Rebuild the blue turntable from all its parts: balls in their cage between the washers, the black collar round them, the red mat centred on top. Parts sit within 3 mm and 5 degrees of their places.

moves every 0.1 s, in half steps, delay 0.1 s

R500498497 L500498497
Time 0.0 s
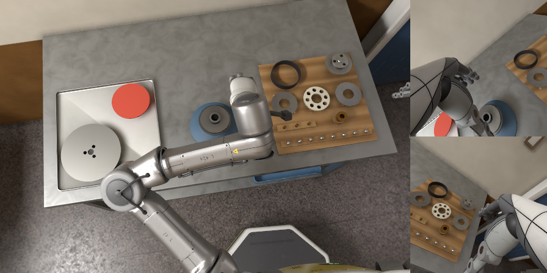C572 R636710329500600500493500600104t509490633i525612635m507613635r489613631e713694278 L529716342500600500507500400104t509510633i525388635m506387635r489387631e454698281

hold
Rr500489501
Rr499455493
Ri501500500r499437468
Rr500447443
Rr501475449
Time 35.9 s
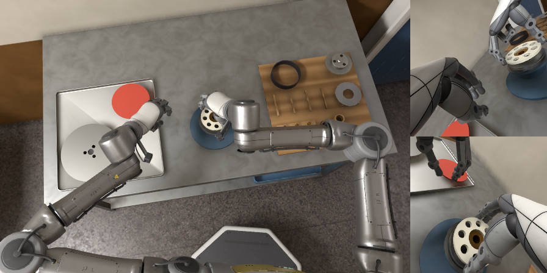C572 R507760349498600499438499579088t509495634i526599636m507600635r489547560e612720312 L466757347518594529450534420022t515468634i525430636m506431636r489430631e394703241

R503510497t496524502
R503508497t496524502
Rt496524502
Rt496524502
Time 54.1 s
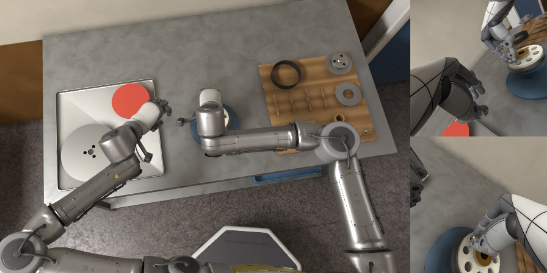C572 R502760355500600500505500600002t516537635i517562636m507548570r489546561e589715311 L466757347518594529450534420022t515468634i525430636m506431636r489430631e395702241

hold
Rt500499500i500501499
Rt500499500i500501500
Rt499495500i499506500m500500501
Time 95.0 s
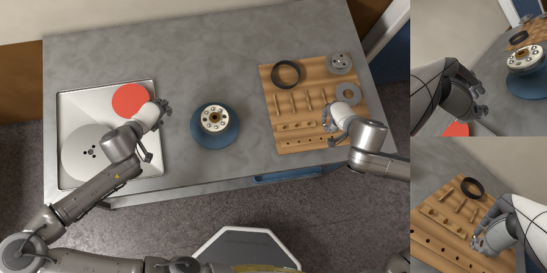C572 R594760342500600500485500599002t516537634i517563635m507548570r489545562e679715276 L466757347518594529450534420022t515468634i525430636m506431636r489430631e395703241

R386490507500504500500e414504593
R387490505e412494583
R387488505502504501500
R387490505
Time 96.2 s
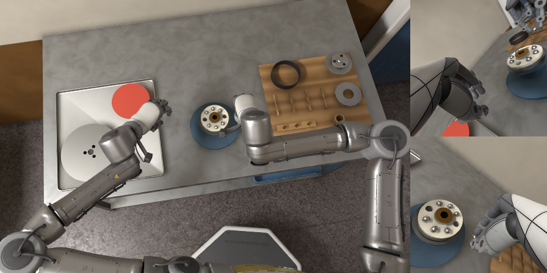C572 R525754347501600500492500600002t516537634i517563635m507548570r489545562e619711310 L465757347518594529450534420022t515468634i525430636m506431636r489430631e395702241

R390494505502502501500
R404506504e403502498
R425520504503502503500e422508496
R459530501e457516497
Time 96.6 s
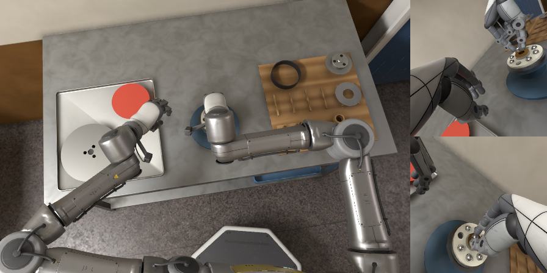C572 R502755348501600500494501600002t516537634i517563635m507548570r489545562e593711311 L465757347518594529450534420022t515468634i525430636m506431636r489430631e395702241

R487532499
R503520500
hold
hold
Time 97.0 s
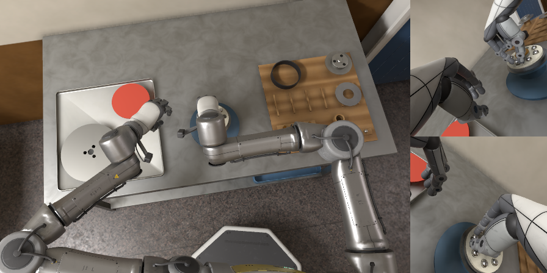C572 R500760348500600500494500600002t516537634i517563635m507548570r489545562e591713311 L466757347518594529450534420022t515468634i525430636m506431636r489430631e395702241

hold
hold
hold
R504498498
hold
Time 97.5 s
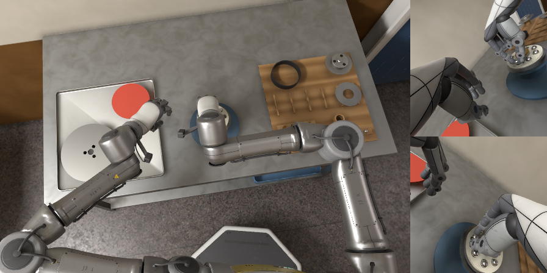C572 R500760348500600500494500600002t516537634i517563635m507548570r489545562e591713311 L465757347518594529450534420022t515468634i525430636m506431636r489430631e395702241

hold
R503498497
hold
Rt501505499i501495499
Rt500502500i500498500
Rt500499500i500501500
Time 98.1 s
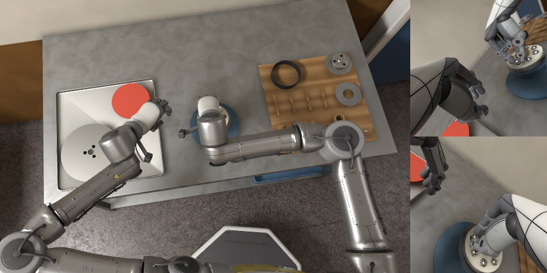C572 R500760348500600500494500600002t516537634i517563636m507548570r489545562e591713311 L466757347518594529450534420022t515468634i525430636m506431636r489430631e395702241

hold
Rt500499499
Rt500499500i500501500
Rt500497500i500503500
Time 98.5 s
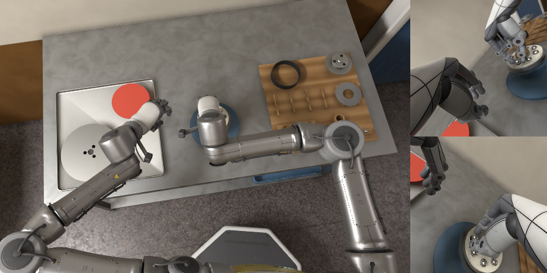C572 R500760348500600500494500600005t516535634i517564636m507548570r489545562e591713311 L466757347518594529450534420022t515468634i525430636m506431636r489430631e395702241

Ri499504500m500500501r500500501
Rt500499500m500500502r500499505
hold
Rm500500502r500499504
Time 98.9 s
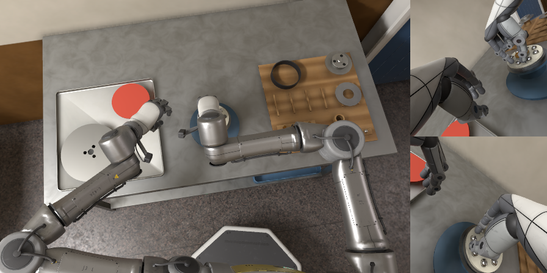C572 R500760348500600500494500600008t516533634i517567635m507548572r489545566e591713311 L466757347518594529450534420022t515468634i525430636m506431636r489430631e395702241

Rm500500502
Rm500500502
Rm500500502
Rm500500502
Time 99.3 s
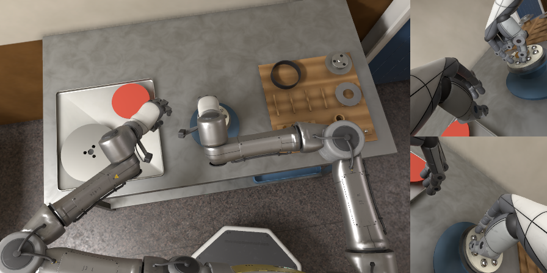C572 R500760348500600500494500600008t516534634i516568636m507547574r489544567e591713311 L466757347518594529450534420022t515468634i525430636m506431636r489430631e395702241

Rm500500502
Rt500498500i500502500
R501492498t499495500i500506500m499500502r501499502
R503486497t499494500i500508500m499500502r501499503
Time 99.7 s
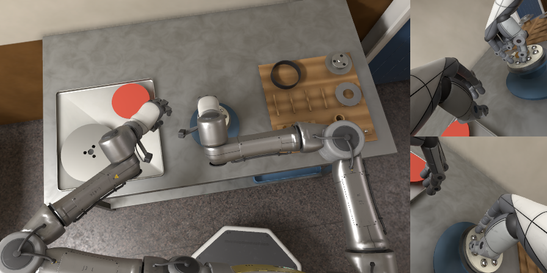C572 R500760348500600500494500600010t516532634i517569635m507547576r489544568e591713311 L466757347518594529450534420022t515468634i525430636m506431636r489430631e395702241

R507476498t499494500m500500502
R517472496i499502500m500500502r500500502
R544474496t500499500m500500502
R576484495500498500500i500498500m500500502
